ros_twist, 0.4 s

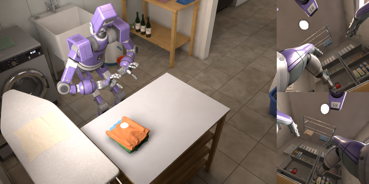R 395 -70 900, 95 30 -3, 3 1 100, 96, tips 15 -12 123, 21 106 124, 4 107 126, -13 107 121. L 394 83 901, 100 -4 -3, -3 -1 -100, 96, tips 15 12 123, 21 -103 125, 4 -106 125, -13 -106 121. Base. Camera 1569 -947 2102, -55 49 -67, 69 73 -3

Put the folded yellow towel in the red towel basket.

finished: true
